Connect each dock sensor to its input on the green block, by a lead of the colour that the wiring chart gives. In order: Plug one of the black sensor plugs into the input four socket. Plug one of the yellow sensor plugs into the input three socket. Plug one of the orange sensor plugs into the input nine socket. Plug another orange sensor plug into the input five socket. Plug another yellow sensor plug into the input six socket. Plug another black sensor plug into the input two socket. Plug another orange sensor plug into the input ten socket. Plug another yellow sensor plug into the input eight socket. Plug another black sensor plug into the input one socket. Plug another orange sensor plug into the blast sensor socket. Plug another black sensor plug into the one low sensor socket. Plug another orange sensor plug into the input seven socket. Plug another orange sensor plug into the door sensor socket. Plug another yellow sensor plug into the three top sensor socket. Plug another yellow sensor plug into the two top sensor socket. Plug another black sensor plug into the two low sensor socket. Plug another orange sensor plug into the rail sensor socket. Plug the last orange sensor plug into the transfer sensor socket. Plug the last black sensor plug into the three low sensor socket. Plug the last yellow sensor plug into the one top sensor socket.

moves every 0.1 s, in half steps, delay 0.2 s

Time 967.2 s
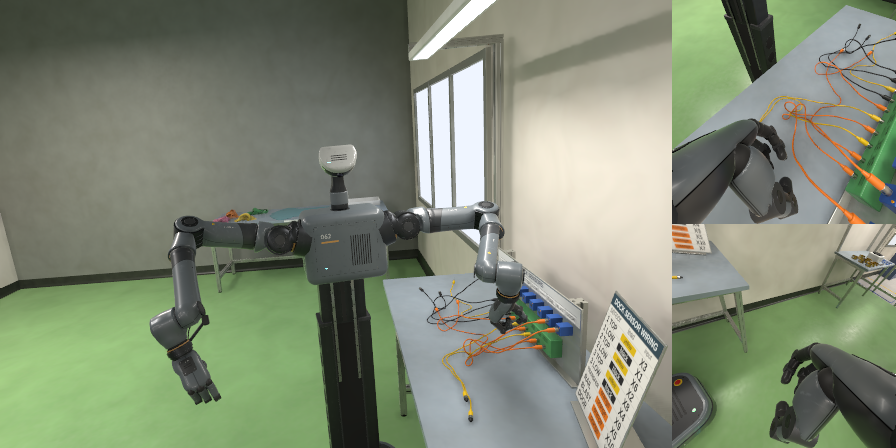C512 R401664501510591541548532418012t518526607i526566609m506544575r487540567e376569577 L625661553560578515577448462012t517473608i526434609m506456575r487460567e626587616

L446500471501434508500
L446500471499434508500
L446498471499434508500
L446498473497434508500
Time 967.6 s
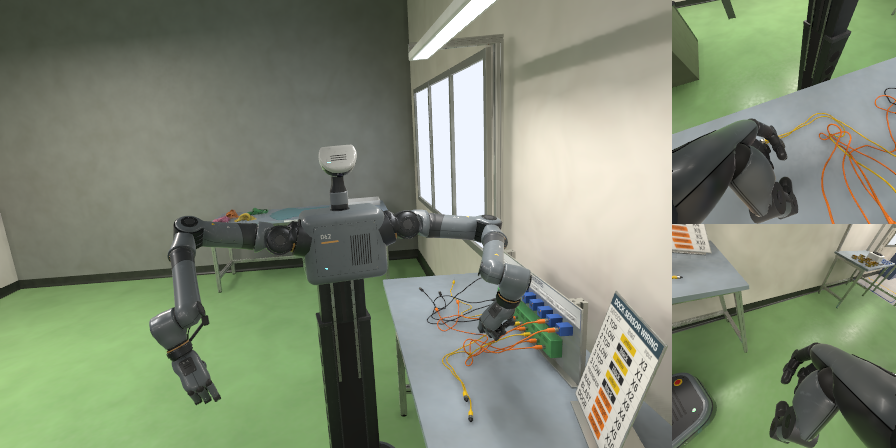C512 R401664501510591541548532418012t518526607i526566609m506544575r487540567e376569577 L612661547542581542588453503012t517473608i526434609m506456575r487460567e626597610

L446498473497436508500
L446498473495436507500
L448498473495434507500
L447498475493434507500e503484531
